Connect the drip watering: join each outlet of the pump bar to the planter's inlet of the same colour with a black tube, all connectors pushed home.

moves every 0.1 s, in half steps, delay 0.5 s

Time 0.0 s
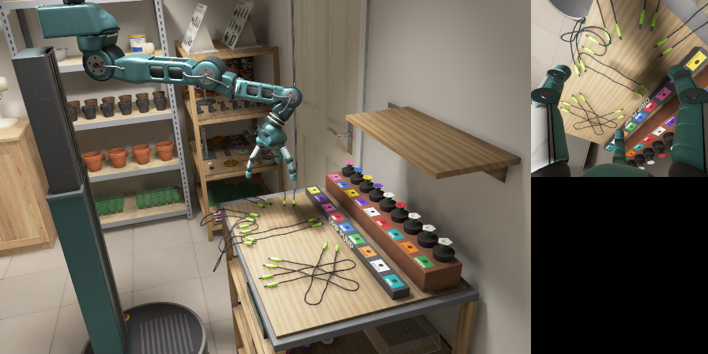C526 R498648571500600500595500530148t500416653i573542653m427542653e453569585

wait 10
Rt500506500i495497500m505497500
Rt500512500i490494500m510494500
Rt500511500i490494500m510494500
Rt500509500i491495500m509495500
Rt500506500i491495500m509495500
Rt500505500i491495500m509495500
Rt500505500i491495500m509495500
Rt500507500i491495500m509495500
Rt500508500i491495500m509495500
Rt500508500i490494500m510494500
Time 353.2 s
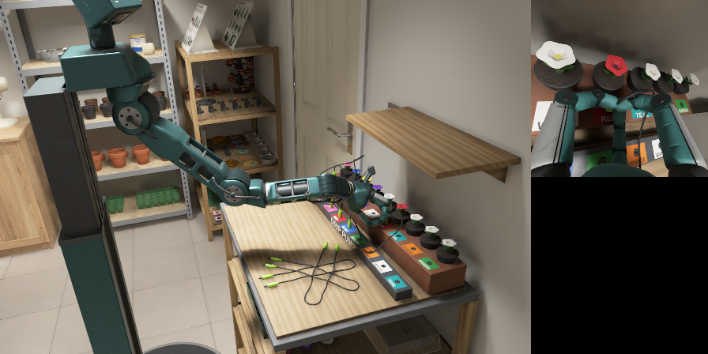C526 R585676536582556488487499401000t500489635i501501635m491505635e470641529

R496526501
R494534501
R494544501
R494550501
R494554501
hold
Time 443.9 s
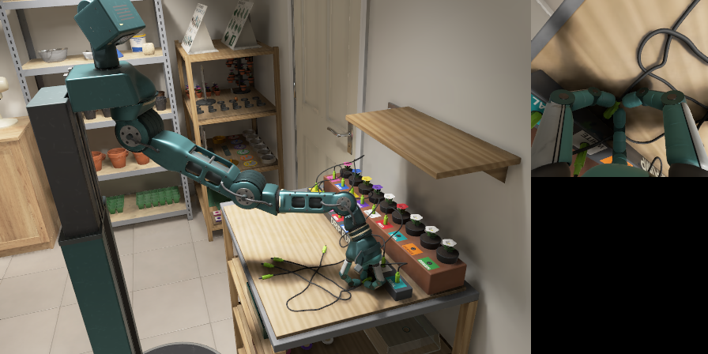C526 R556702489501600500436500577015t500484636i511506636m485509636e480637516

Ri496498500
Ri496498500
Ri496498500
Rt500501500i499500500m501500500
Rt500503499i497498497m504498498
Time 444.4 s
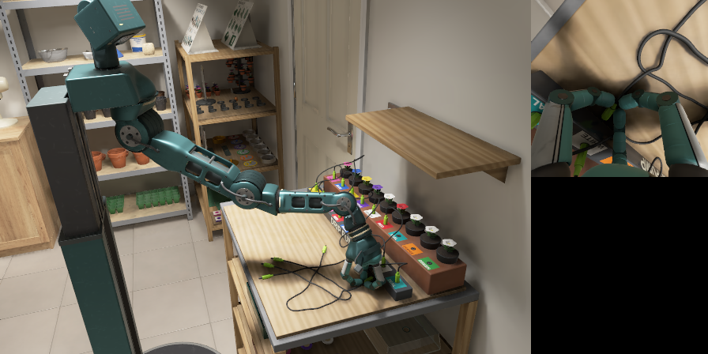C526 R556702489500600500436500577012t500483636i507504636m484509636e480637516

Rt500506497i494497495m507496496
Rt500507496i492496493m509495494
Rm507496496
Rt500506497
hold
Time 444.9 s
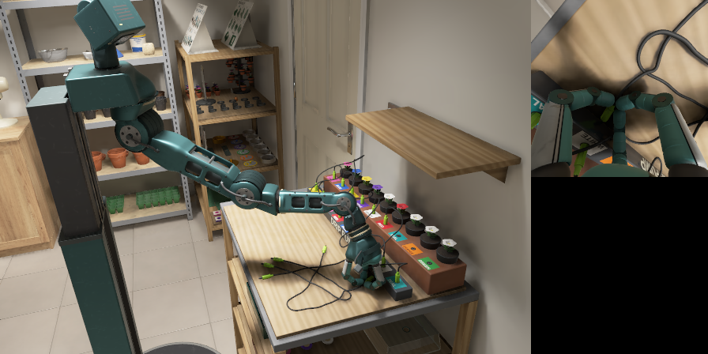C526 R556702489500600500436500577009t500483636i503502636m484509636e480637516

Ri492495494
Rt500506497
hold
R498502502
R498500502t500507497
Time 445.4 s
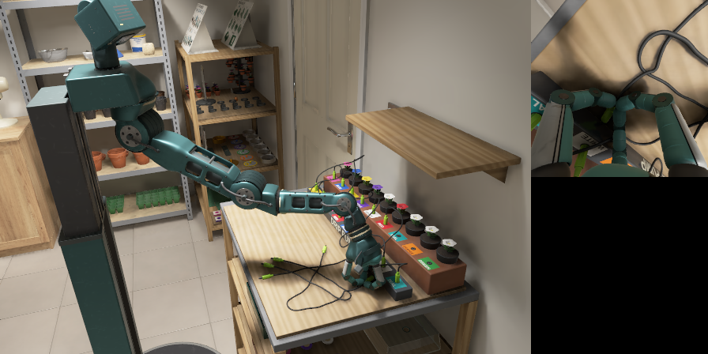C526 R556702489500600500436500577003t500485635i503502635m490506633e480637516

R494492499
R489480496500502500500t500505498i494496496m502499499
R483468493500502498500t500503499i496497498m500500501
R477460493503504496500
R475462495511512494500t500504498i495497497
R476470497521522488500m502499499
R482474498530532484500m501499499
R486476499537540479500t500505498m502499499
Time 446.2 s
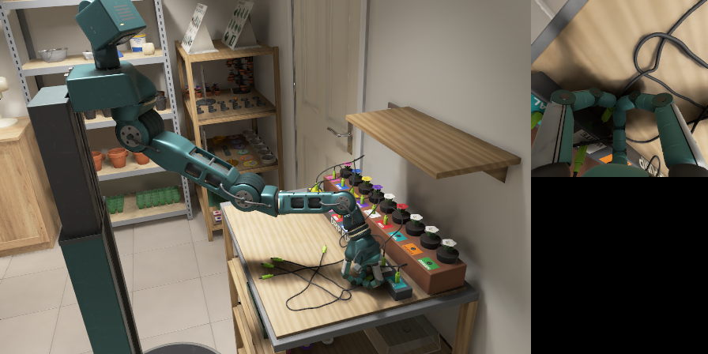C526 R555700488500600500436500577003t500485636i503502636m490506634e479640516

R490476500539544477500
R491476502541544478500
R495474505541542478500
R496476507543542478500
R498476508545542479500
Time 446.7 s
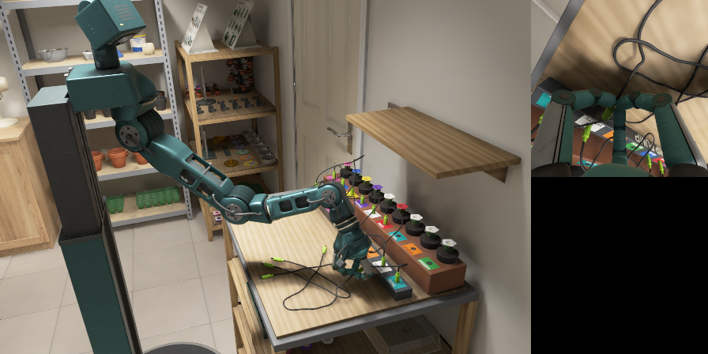C526 R549691488511598514449494586004t500485637i503502637m490506635e472648513

R500474508545540479500
R502474511547538481500
R502476513550538484500
R505476513552538484500
R507478514552536486500
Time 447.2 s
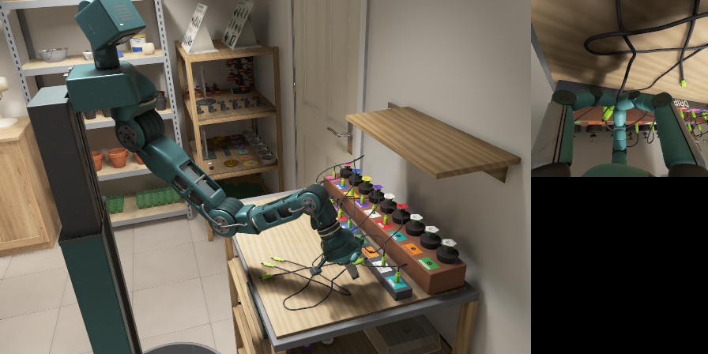C526 R548684489542582539483466592003t500485637i503502637m490506635e464655508

R507478514553534488500
R509478514555532491500
R509480516555530493500
R509482516556530493500
R509484516558528495500
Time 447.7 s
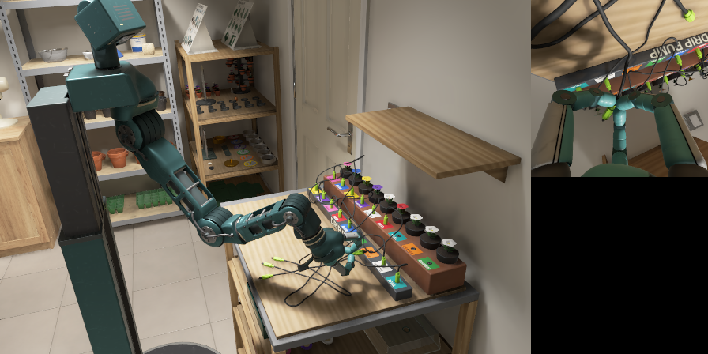C526 R550676493571552548505429570003t500485637i503502637m490506635e456661506

R511484515560526498500
R513486517559524500500i494497496
R513486517561522502500
R513488517561520502500
R513490517560520504500
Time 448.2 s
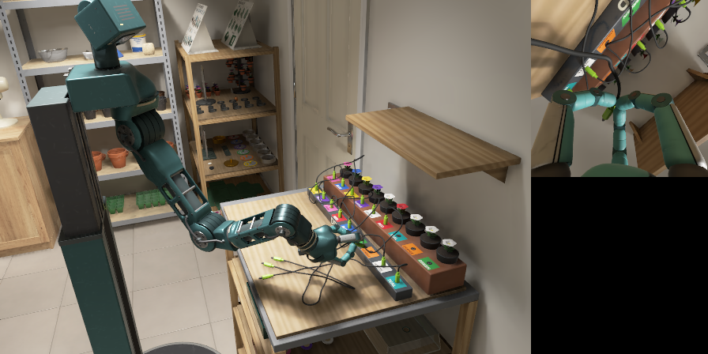C526 R552670497588521542512403523003t500485637i503502637m490506635e450665507

R514492519562518506500
R516494520562516506500
R516498520562516508500
R518502520561516510500
R520506520561514510500
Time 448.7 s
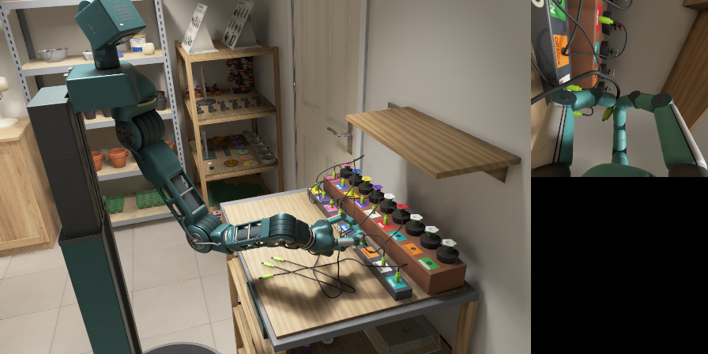C526 R556665501596502527511407464003t500485637i503502638m490506635e447667510

R524510523561514510500
R527518526557516512500
R527528526553516511500
R522536521541512508500
R514540513525508507500
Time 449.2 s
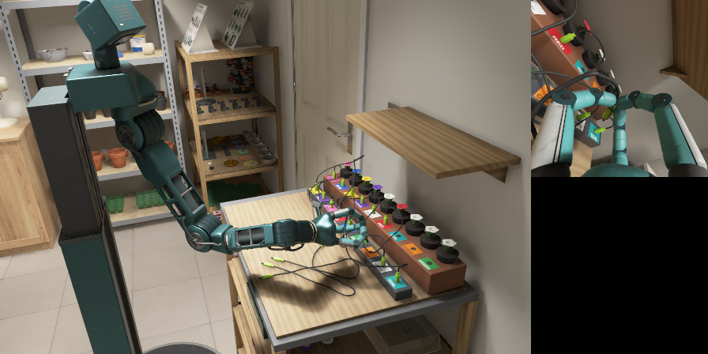C526 R561664505600499510507444418003t500485637i503502638m490506635e446669513

R507534507511504504500
R502524502
R500514500
hold
hold
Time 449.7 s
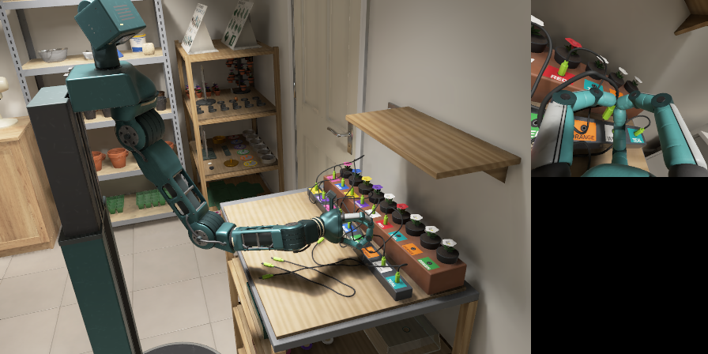C526 R568670511600507497498492400003t500485638i503502638m490506635e448669517

hold
hold
hold
hold
hold
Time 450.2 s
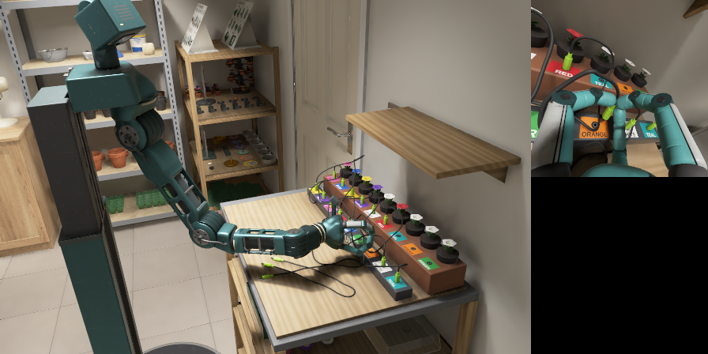C526 R568676512599509496496497400003t500485638i503502638m490506635e448669518

hold
hold
hold
hold
hold
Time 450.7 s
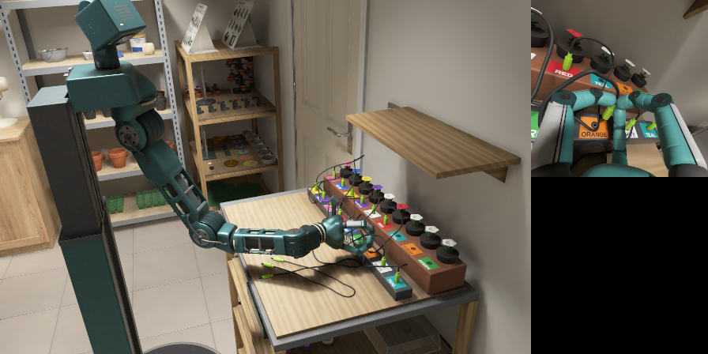C526 R568676512599509496496496400003t500485638i503502638m490506635e448669518

hold
hold
hold
hold
R501510506503500496500
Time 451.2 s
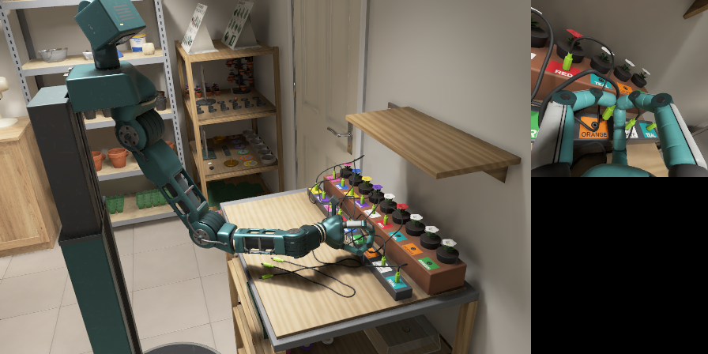C526 R568676512599509496496496400003t500485638i503502638m490506635e448669518

R504518511503500495500
R504522511503500496500
R501518504
R498516500
R497512495
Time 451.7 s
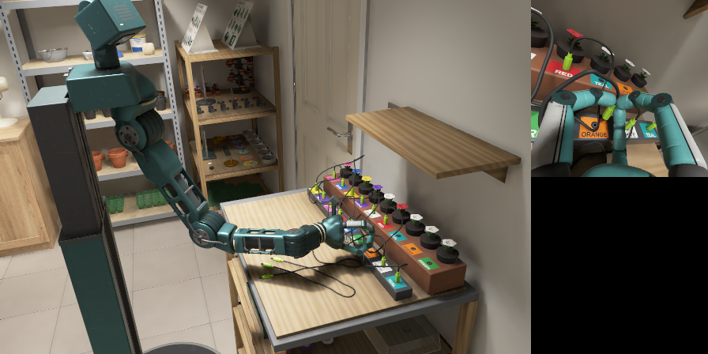C526 R568676512599509496496496400003t500485638i503502638m490506635e448669518

R494506491
R491502486
R489502482
R489500482
R491496486
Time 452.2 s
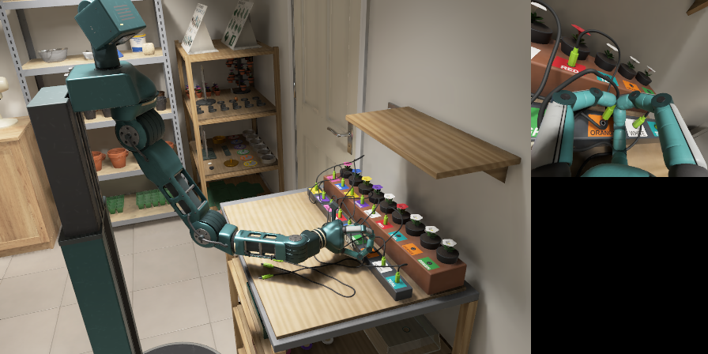C526 R569681514600507496496499400003t500485638i503502638m490506635e448669519

R495490493
R500486502
R503484507
R503490505
R502494502
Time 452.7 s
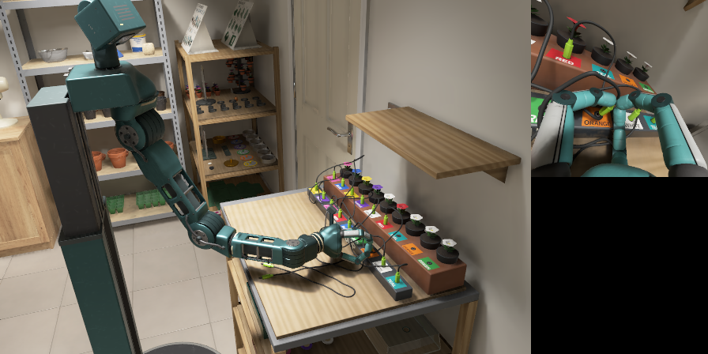C526 R567682510600507496496499400003t500485638i503502638m490506635e447670517

Rt500502499i499499499m500500502
R500500500m503498502
Rm503498501
Rm505497500
Rm505497499
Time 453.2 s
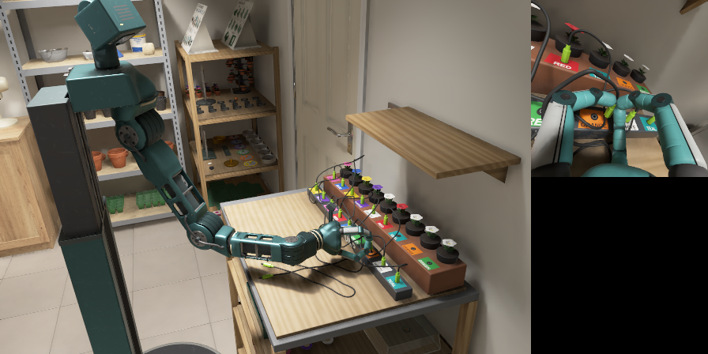C526 R566679510600507496496499400003t500485638i503502638m490506635e446670517

R502498502m506497499
R505494505499500504500m506496498
R509490508501500506500m507496498
R511488508500500508500
R509490506500500508500m508496497
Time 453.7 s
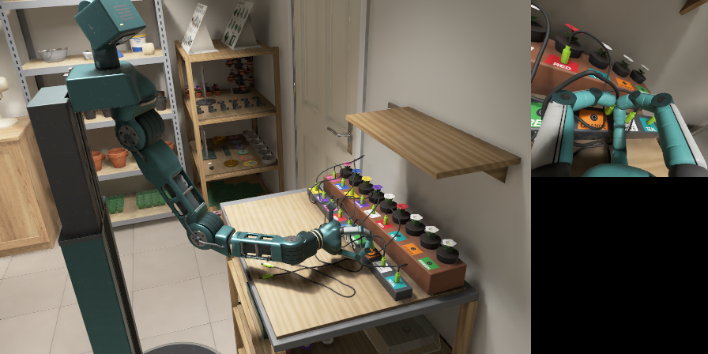C526 R566679510600507496496499400003t500485638i503502638m491505638e446670517

R504492503t500504498i494497496m506497495
R500498500500500502500t500505497i493496494m507496493
R500500500
Ri493496494
hold
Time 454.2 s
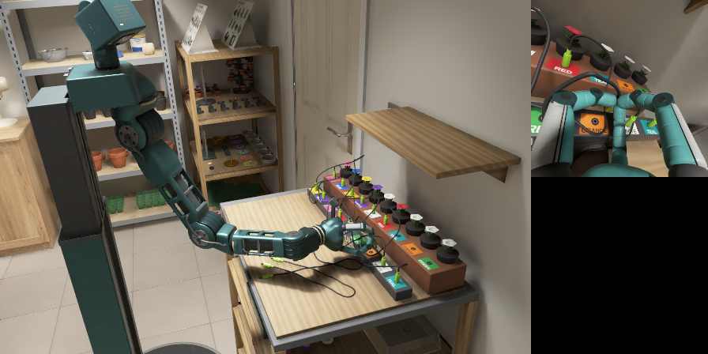C526 R568677511599511496496498400002t500486638i505503639m492504640e448669518

Rt500501498i499499497m503498496
Rt500496499i508505498m495503497
Rt500493500i514508499m490506498
Rt500493500i513508500m490506499
hold
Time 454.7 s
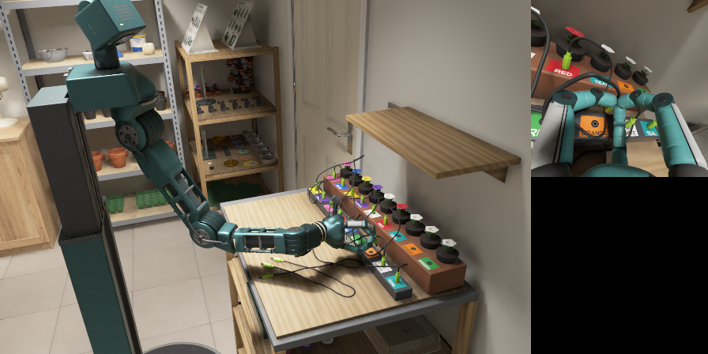C526 R569676512599513496496498400002t500486637i504503638m492504639e448669518

hold
hold
hold
hold
hold
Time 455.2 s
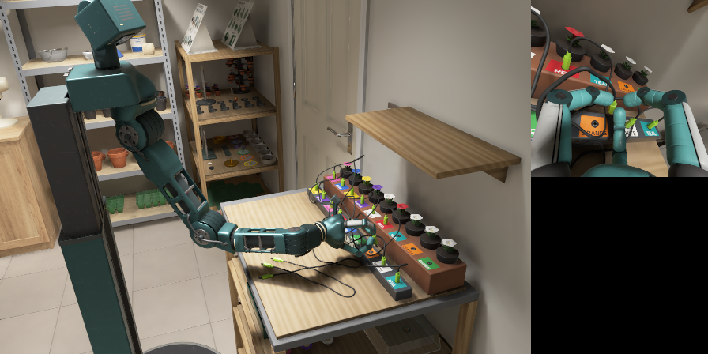C526 R569676512599513496496498400020t500480637i515509637m485509636e448669518

hold
hold
hold
hold
hold
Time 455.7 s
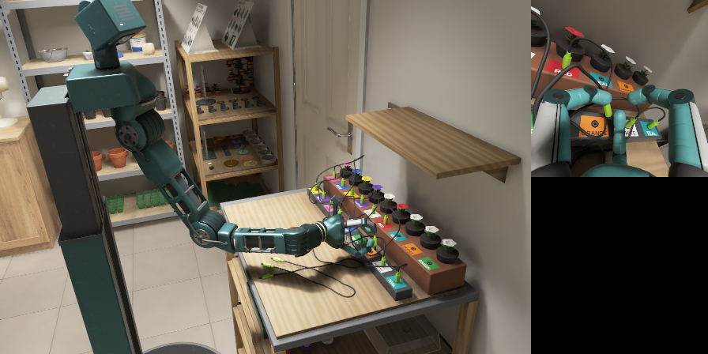C526 R569676512599513496496498400026t500478636i519511637m482511637e448669518

hold
hold
R502502502495492505500
R503504505488486510500
R504504503483480515500
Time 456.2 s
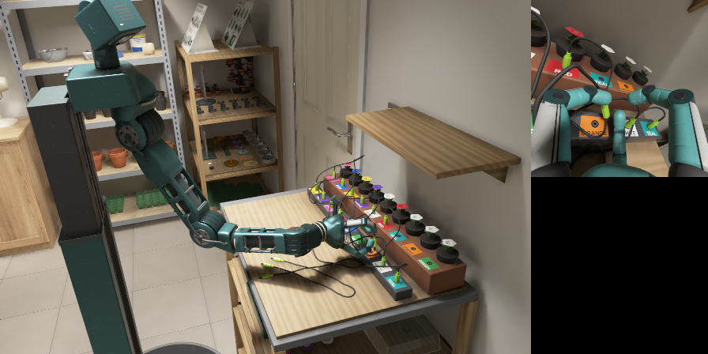C526 R569676512599513496496498400026t500478636i519511637m482511637e448669518

R503506505480476518500
R505506505478474518500
R507508506478474518500
R507508506478474518500
R507508506478476518500
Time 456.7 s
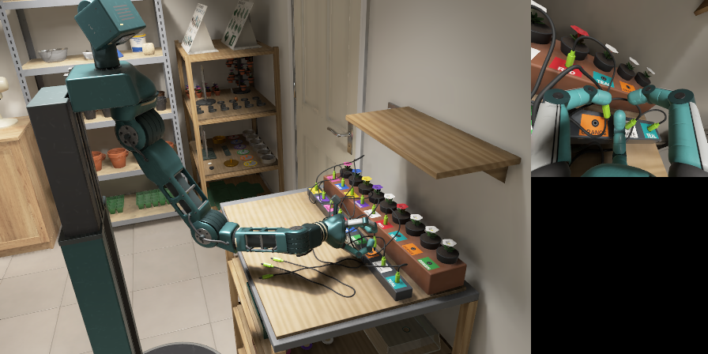C526 R569677512599516500501494400026t500478636i519511637m482511637e450668517

R511508506480478518500
R513508507482480517500
R511506504487484512500
R507504504490486508500
R504502503495492505500
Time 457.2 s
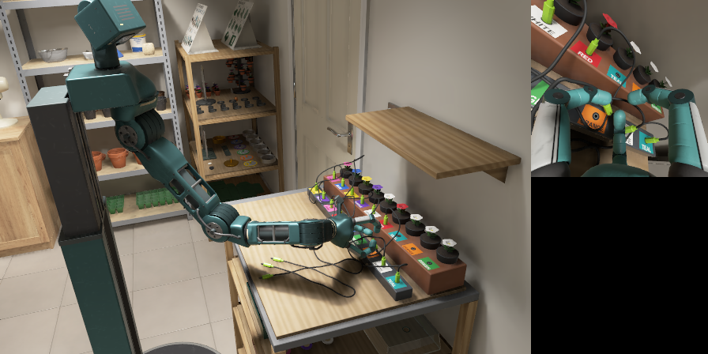C526 R570679514592534518527476407026t500478636i519511637m482511637e460659511

hold
hold
hold
hold
hold
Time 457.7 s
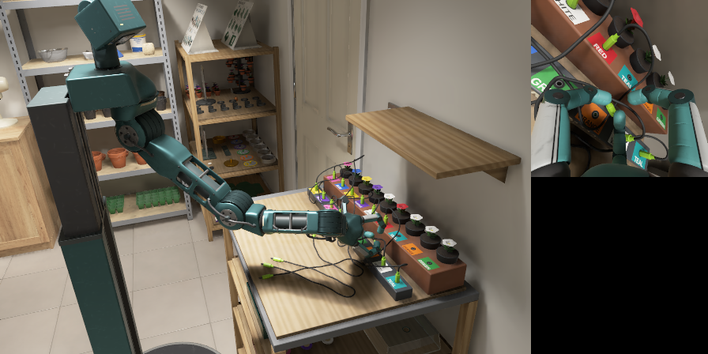C526 R573682516583548528546468417026t500478636i519511637m482511637e471648508

hold
hold
hold
hold
R496498497
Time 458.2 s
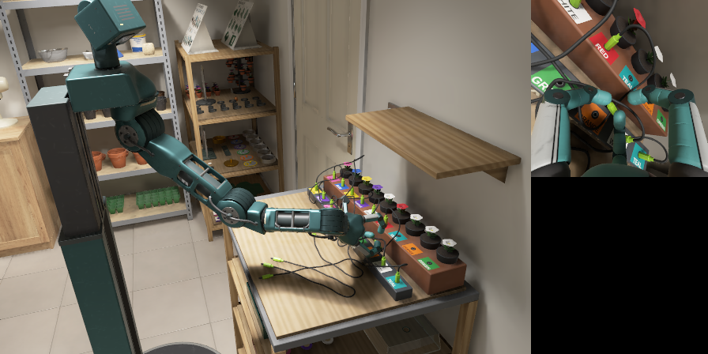C526 R573682516582549528547468418026t500478636i519511637m482511637e471647508

R495494497
R489488494
R486486491
R484484489
R482482486
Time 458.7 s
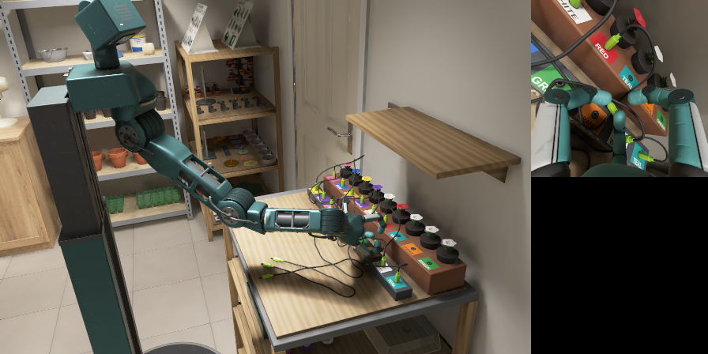C526 R573682516582549528547468418026t500478636i519511637m482511637e471647508

R480476486
R480472488
R478470487
R476468487
R478466487
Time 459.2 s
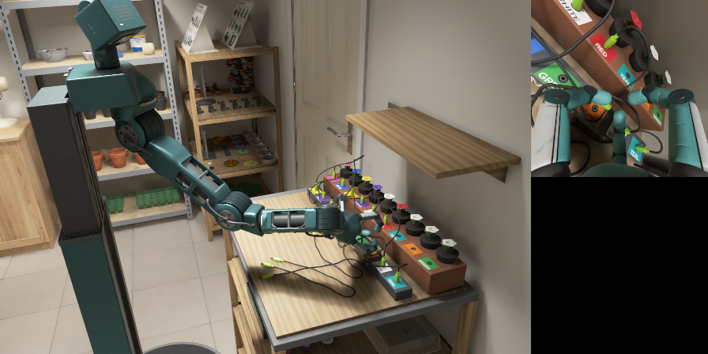C526 R570679514582549528547468418026t500478636i519511637m482511637e469649507

R480468488
R484476491
R489486494
R495494497
hold
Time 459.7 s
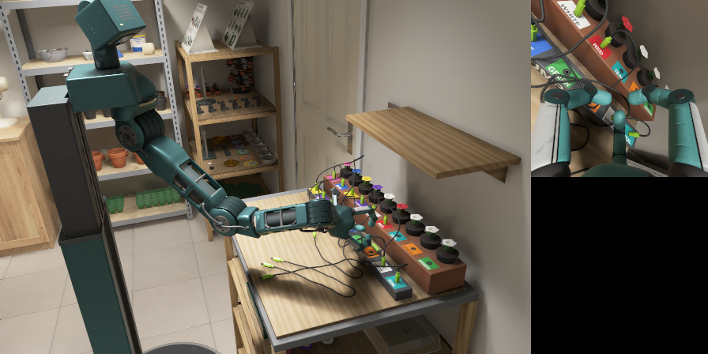C526 R564671510582549528547468418026t500478636i519511637m482511637e466652506

hold
R513500507500506508500
R528500514499516516500
R542502525497526526500
R548508534493536533500
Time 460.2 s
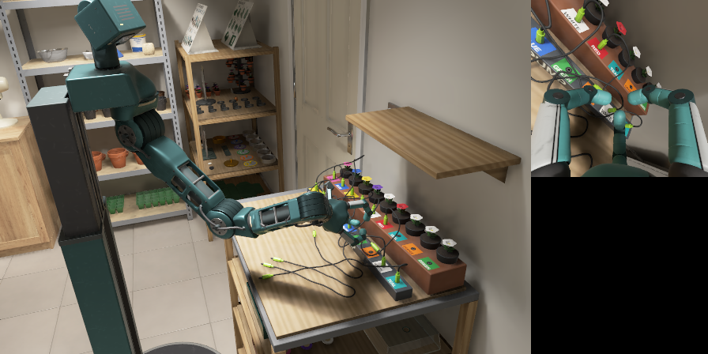C526 R560666508582549528547468418026t500478636i519511637m482511637e464653504

R541510541490540539500
R524514542489542543500
R503518535498544542500
R487522532506548540500
R478522526515550538500
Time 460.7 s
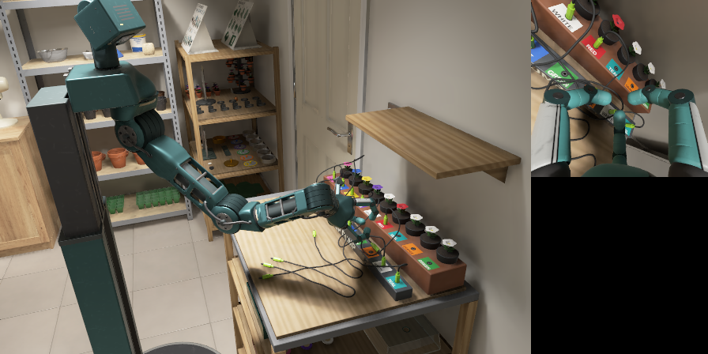C526 R565666510579559519541472413026t500478636i519511637m482511637e469649507

R475522523520550535500
R473520521522552533500
R472518519524552531500
R474516519525550529500
R476514518523546527500
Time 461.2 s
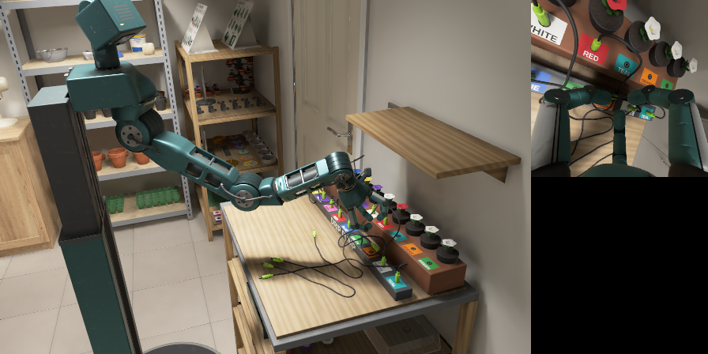C526 R569672520552585489513480403026t500478636i519511637m482511637e480640519

R481508514518534520500
R488504510514522513500
R493504505507512507500
hold
hold
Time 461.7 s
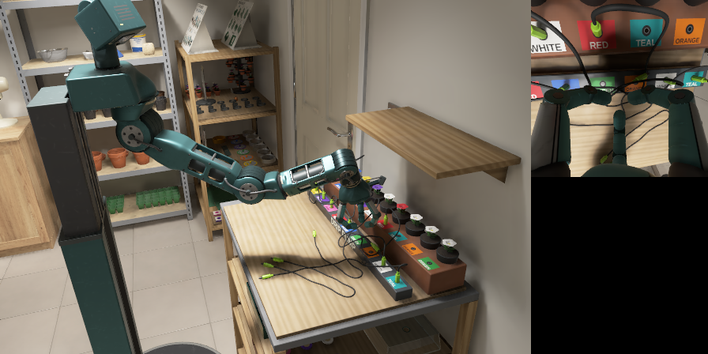C526 R561677525517598492469497405026t500478636i519511637m482511637e482636522

R500506500500502500500
R502512498500504500500
R503522495500508498500
R503528495500512498500
R501528494502512500500
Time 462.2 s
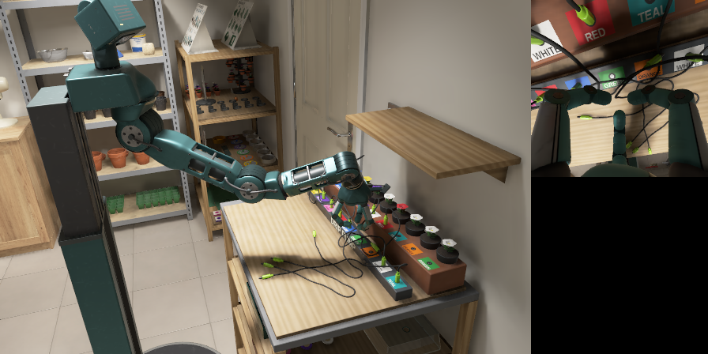C526 R558679528505600500451502413026t500478636i519511637m482511637e482636521

R501526496
R500522498500502500500
R500518500
R500514502
R500508500
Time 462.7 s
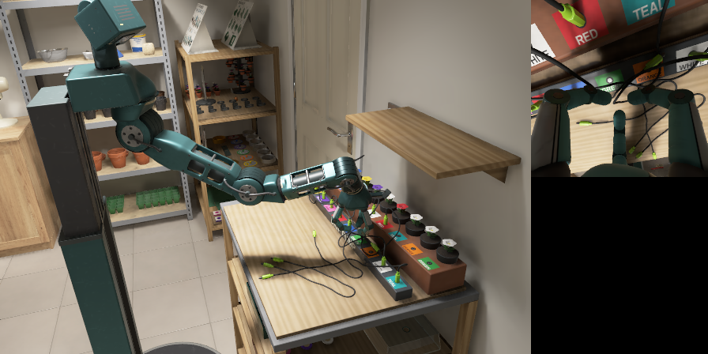C526 R558683527506600500446503416026t500478636i519511637m482511637e481638521

R502502500
hold
R500500500
hold
Rt500504500i497498500m503498500
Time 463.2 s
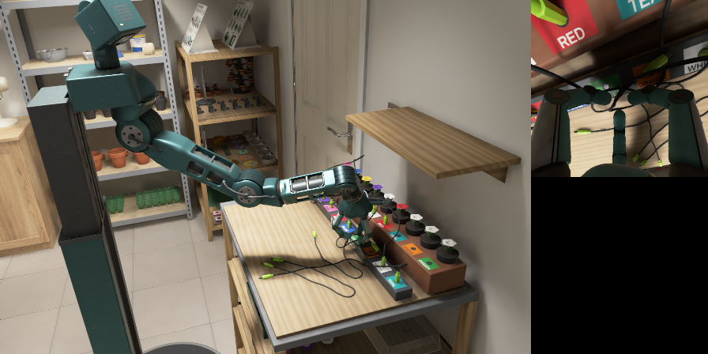C526 R558689527505600500443503418026t500478636i519511637m482511637e480639521

Rt500506500i495497500m505497500
hold
Rt500504500i495497500m505497500
Rt500504500i495497499m505497500
Rt500504500i495497499m505497500
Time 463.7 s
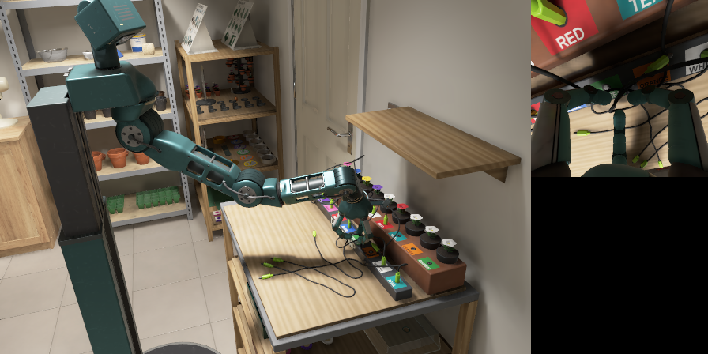C526 R558689527505600500444503417026t500478636i519511637m482511637e480639521

Rt500504500i495497500m505497500
Rt500504500i496497500m505497499
Rt500505500i495497500m505497499
Rt500506499i494497499m506497499
Rt500501499i498499498m502499498
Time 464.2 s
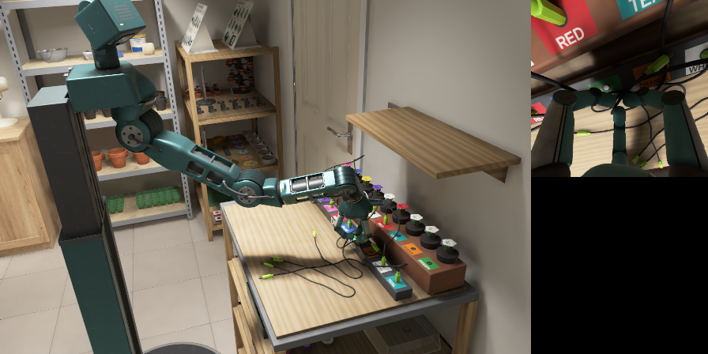C526 R558689527505600500444503418010t500486637i512507637m489507637e480639521

Rt500505496i494496495m506496495
Rt500508494i491495492m510494492
Rt500510494i488493491m512493491
Rt500509494
hold
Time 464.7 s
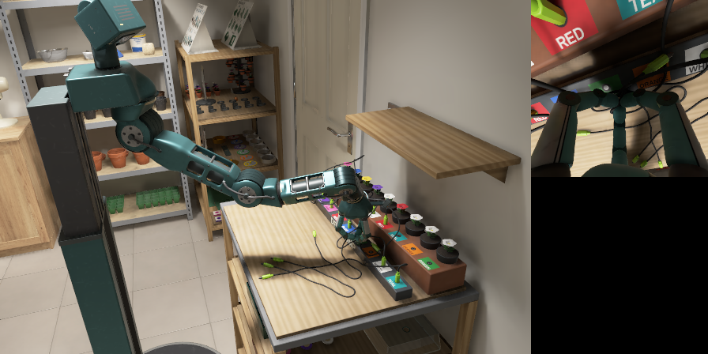C526 R558689527505600500444503418003t500490639i508505639m492505639e480639521

hold
R498496500
R496494499
R492488498
R488484498
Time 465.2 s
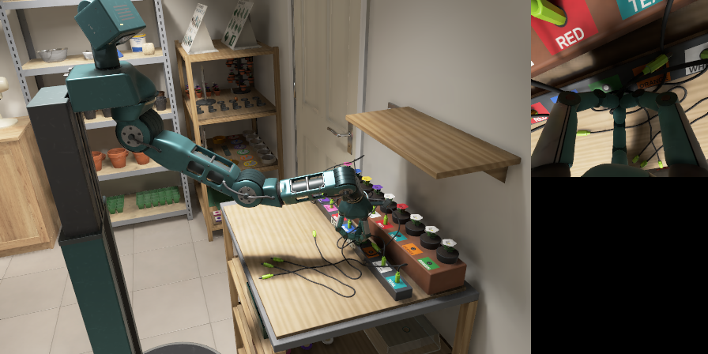C526 R558689527505600500444503418002t500490637i508504638m492505638e480639521

R483480494
R479478494
R479476494
R481478494
R484484497
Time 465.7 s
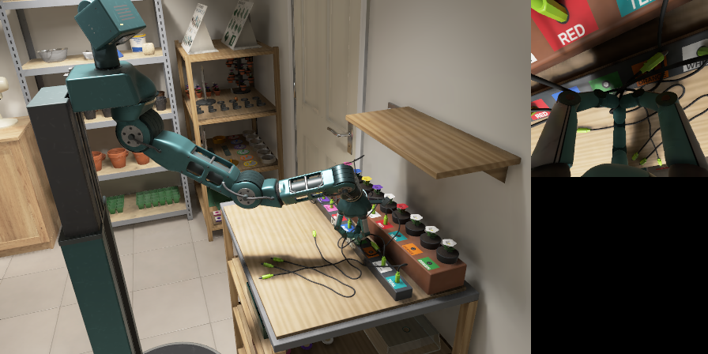C526 R557687526505600500444503417002t500490637i508504638m492505638e480640521

R490490498
R496496499
hold
hold
hold
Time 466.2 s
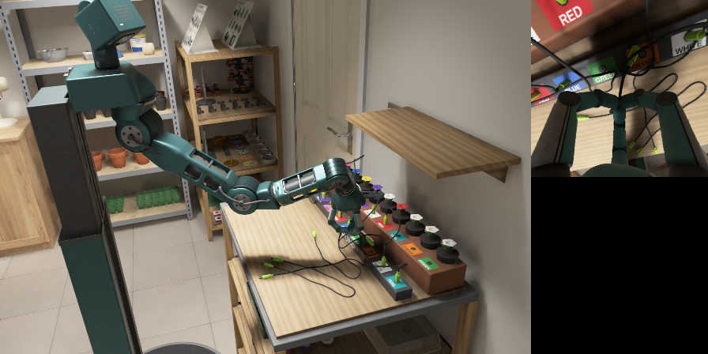C526 R552681525506600500444503418002t500490637i507504638m492505638e477644520

hold
hold
hold
hold
hold
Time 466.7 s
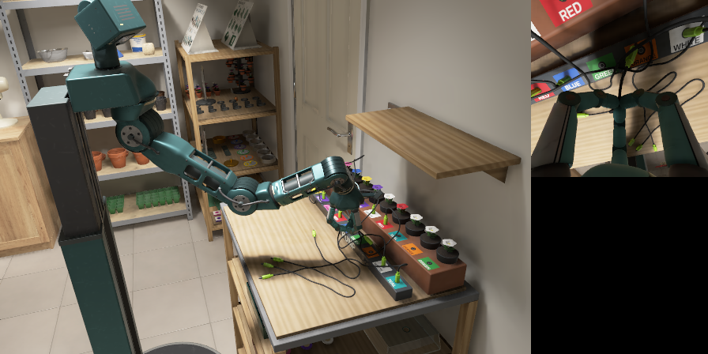C526 R551681525505600500444503418000t500490637i507504637m494504637e476644520

hold
hold
hold
hold
hold
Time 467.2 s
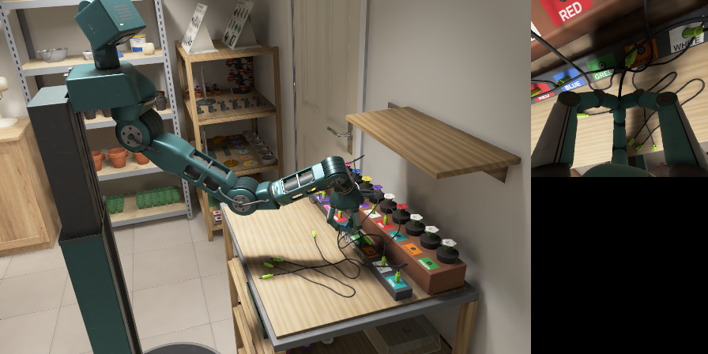C526 R551681525505600500444503417000t500490637i507504637m494503637e477644520

hold
hold
hold
hold
hold
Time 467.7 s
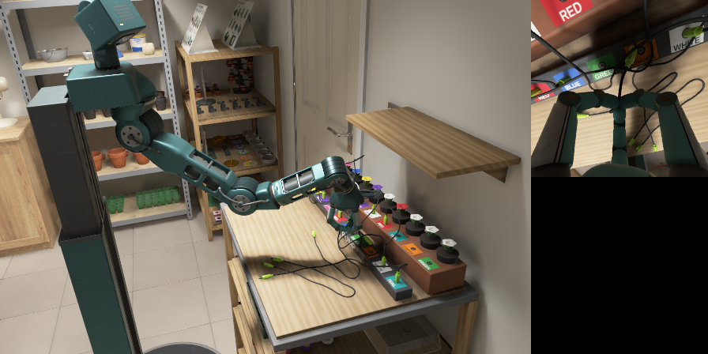C526 R551681525505600500444503417000t500490637i507504637m494503637e477644520

R494498501
R485498501
R473498503500498498500
R467496503500496498500
R460498504500496500500
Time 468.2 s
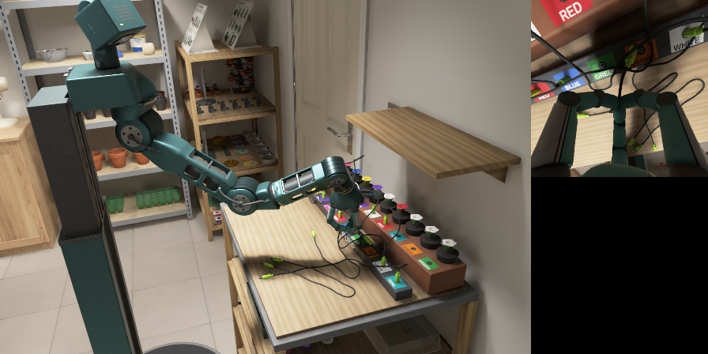C526 R551681525505600500444503417000t500490637i507504637m494503637e477644520

R456498505500496502500
R453498519500492502500
R452498535502490500500
R448498555502486500500
R444498566500482502500
